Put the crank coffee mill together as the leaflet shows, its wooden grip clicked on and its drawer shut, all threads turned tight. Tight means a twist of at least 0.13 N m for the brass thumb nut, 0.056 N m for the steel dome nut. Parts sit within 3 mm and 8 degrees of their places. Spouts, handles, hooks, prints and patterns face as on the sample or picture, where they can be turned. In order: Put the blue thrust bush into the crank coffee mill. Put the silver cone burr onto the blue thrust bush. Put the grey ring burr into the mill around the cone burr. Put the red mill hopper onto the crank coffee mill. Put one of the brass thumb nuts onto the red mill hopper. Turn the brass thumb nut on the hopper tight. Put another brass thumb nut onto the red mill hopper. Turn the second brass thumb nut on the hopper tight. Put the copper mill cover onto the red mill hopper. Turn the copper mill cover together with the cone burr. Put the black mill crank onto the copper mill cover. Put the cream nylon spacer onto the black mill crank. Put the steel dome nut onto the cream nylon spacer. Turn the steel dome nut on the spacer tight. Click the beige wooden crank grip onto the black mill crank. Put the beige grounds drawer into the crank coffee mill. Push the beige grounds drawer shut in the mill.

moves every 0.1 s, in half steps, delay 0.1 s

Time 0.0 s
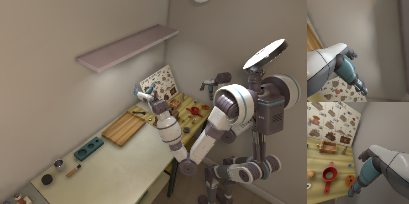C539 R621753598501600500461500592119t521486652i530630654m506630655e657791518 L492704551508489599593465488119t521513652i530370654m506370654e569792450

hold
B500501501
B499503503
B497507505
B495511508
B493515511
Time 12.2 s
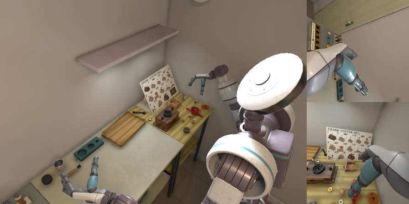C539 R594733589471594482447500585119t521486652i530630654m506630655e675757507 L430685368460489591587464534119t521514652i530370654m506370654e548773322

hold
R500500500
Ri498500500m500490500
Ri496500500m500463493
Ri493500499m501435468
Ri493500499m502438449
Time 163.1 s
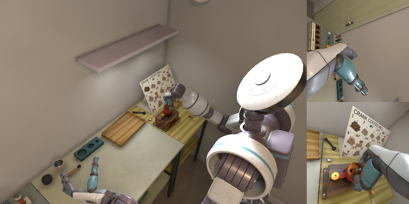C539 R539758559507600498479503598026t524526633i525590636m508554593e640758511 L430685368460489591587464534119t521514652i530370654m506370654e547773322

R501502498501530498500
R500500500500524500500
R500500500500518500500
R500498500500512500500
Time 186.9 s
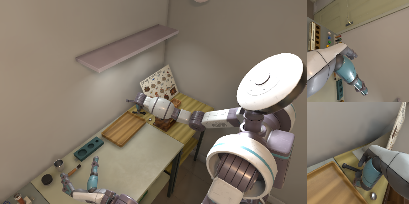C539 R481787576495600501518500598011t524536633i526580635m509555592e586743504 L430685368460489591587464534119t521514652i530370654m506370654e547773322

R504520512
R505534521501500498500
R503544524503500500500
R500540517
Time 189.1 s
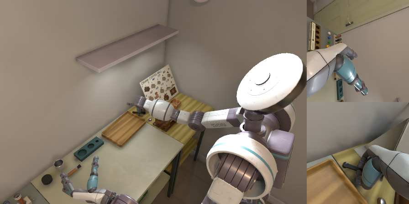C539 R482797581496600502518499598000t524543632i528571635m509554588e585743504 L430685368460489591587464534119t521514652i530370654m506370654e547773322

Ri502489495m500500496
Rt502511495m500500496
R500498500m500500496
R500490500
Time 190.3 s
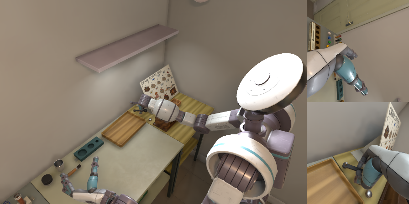C539 R486782572488599509507492599000t524543633i527571635m509555579e600752504 L430685368460489591587464534119t521514652i530370654m506370654e547773322

R541454463518470516500
R549442459520468514500
R556438456519466511500
R563432456517464507500e613506531
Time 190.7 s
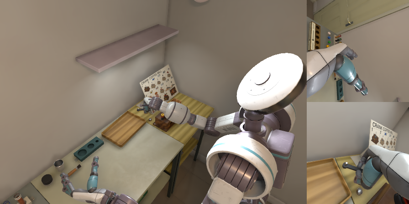C539 R495771564476595519486478597000t524543633i527571635m509555579e621759506 L430685368460489591587464534119t521514652i530370654m506370654e548773322

R569430458513462502500e612494540
R573428463511462495500e606480548
R576430466507462490500e596468551
R574434472500462486500e586456556
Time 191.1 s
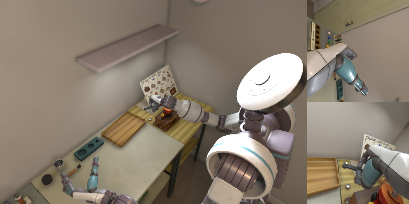C539 R509757556473594521462470587000t524543633i527571635m509555579e643756515 L430684368460489591587464534119t521514652i530370654m506370654e547773322

R571444476496462482500e576450556
R568456484492464480500e562446554
R563464491488468479500e553446553
R555476495486470478500e544446546
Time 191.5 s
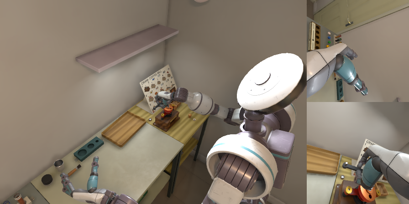C539 R524747552481598511438479576000t524543633i527571635m509555579e657745525 L430685368460489591587464534119t521514652i530370654m506370654e548773322

R548488497483470478500
R539500501484474481500
R530508502486480485500
R518510503491486489500
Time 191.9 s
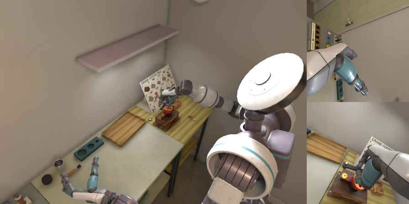C539 R533747550493600500423495564000t524543633i527571635m509555579e663738531 L430685368460489591587464534119t521514652i530370654m506370654e548773322

R510506503495492494500
hold
R502502501498500499500
R500500500498500499500
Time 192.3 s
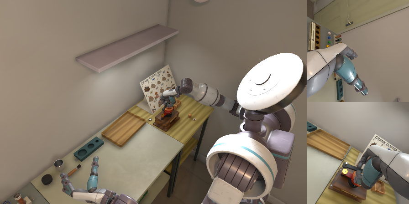C539 R534748550496600497421499561000t524543633i527571635m509555579e664736532 L430685368460489591587464534119t521514652i530370654m506370654e548773322

hold
hold
R500502500499502502500
R500506500498504503500
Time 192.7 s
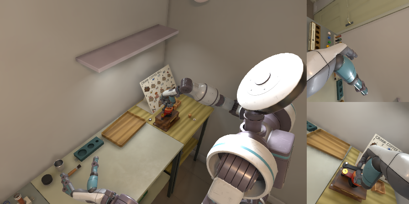C539 R534748550496600496421499562000t524543633i527571635m509555579e664736532 L430685368460489591587464534119t521514652i530370654m506370654e548773322

R501516498498504503500
R501524498498504503500
R500526500
R500524500
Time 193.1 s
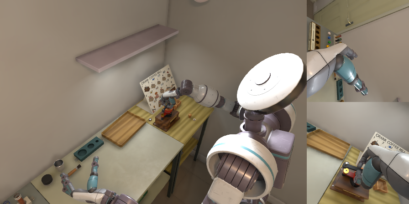C539 R534752550494600495423499564000t524543633i527571635m509555579e665738530 L430685368460489591587464534119t521514652i530370654m506370654e548773322

R498520499
R498518499
R500512500
R500512500
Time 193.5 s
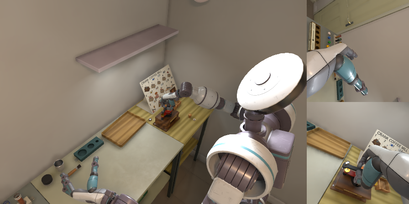C539 R534756550494600495423499564000t524543633i527571635m509555579e666740528 L430685368460489591587464534119t521514652i530370654m506370654e548773322

hold
hold
hold
R500500500t502508496i502491495m500501499
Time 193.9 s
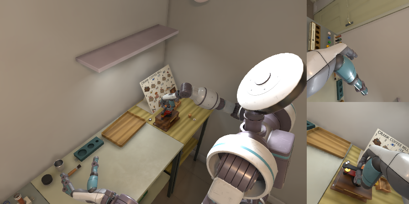C539 R534757550494600495423499564000t524543633i527571635m509555579e667740528 L430685368460489591587464534119t521514652i530370654m506370654e548773322

Rt501503499i501497499m500500499
Rt500499500i500501500m500499500
Rm500499501
Rt500499500
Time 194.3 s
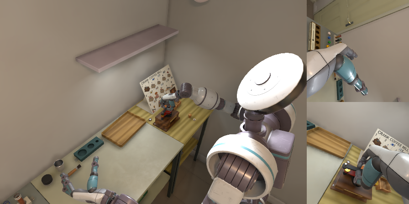C539 R534757550494600495423499564002t524542633i527572636m509555579e667740528 L430685368460489591587464534119t521514652i530370654m506370654e548773322

Ri500500499
Rt500497499i500503499
Rt500493500i499509500m500500504
Rt500490501i498511500m500500507
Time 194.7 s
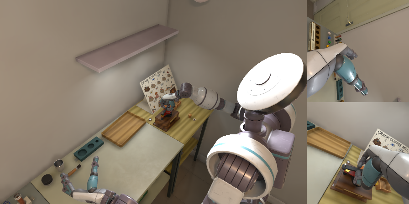C539 R534757550494600495423499564006t524539633i527576635m509555580e667740528 L430685368460489591587464534119t521514652i530370654m506370654e548773322

Rt500493501m500499509
Rt500498500m500500508
Ri500501500m500500506
hold
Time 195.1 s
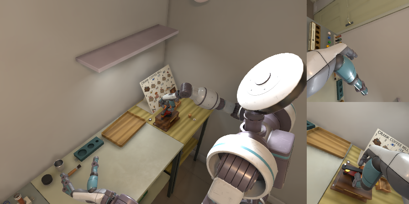C539 R534757550494600495423499564016t524533633i525584635m509554591e667740528 L430685368460489591587464534119t521514652i530370654m506370654e548773322

R503490500m500500502
R503480500502502501500
R508466499507508505500
R518462496511514508500
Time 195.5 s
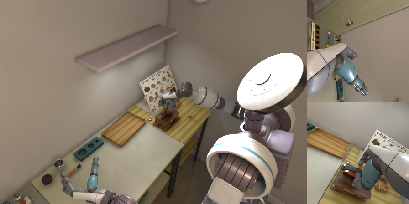C539 R534754550493600497424497565015t524533633i526584635m509554592e667740528 L430685368460489591587464534119t521514652i530370654m506370654e548773322

R536470491518520513500
R554486489521526515500
R570504491521530515500
R583516493520532517500
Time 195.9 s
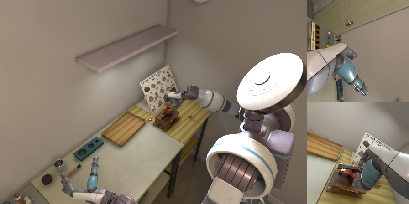C539 R542749549485598510435482574015t524533633i526584635m509554592e674741525 L430685368460489591587464534119t521514652i530370654m506370654e548773322

R593534497516532516500
R601546503511534513500e605510432
R602556511503534510500e593506434
R601562517498534506500e582504436
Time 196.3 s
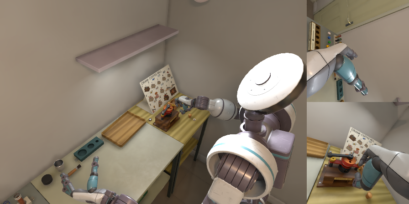C539 R563757550478594524459469586016t524533633i526584635m509554592e699744510 L430684368460489591587465534119t521514652i530370654m506370654e548773322

R596568524492534501500e565504443
R591568530488532496500
R587570537481532492500
R580570539479532488500
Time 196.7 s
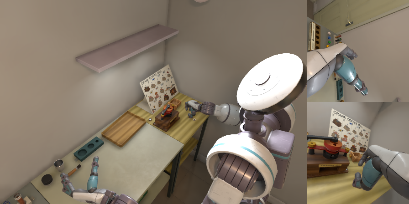C539 R582771555483596520479476595016t524533633i526584635m509554592e711744499 L430685368460489591587464534119t521514652i530370654m506370654e547773322

R569568541476530485500e500504493
R560564540477528484500e490504503
R547554534480524483500e483506510
R533544523483518486500
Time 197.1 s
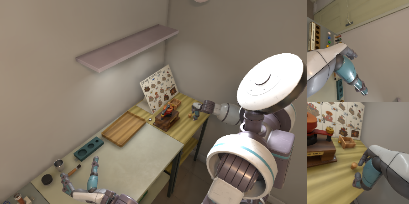C539 R596784562495600507497493600016t524533633i526584635m509554592e710745499 L430685368460489591587464534119t521514652i530370654m506370654e547773322

R520528517488512489500
R512516511493508493500
hold
hold
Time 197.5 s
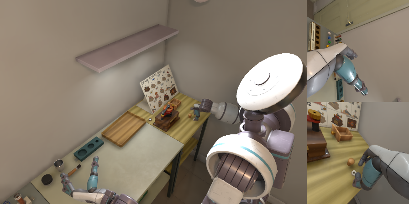C539 R599788565500600501503499600016t524533633i526584635m509554592e707746500 L430685368460489591587464534119t521514652i530370654m506370654e547773322

R500500500500500500500
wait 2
R500508500
R500518500
R499532502
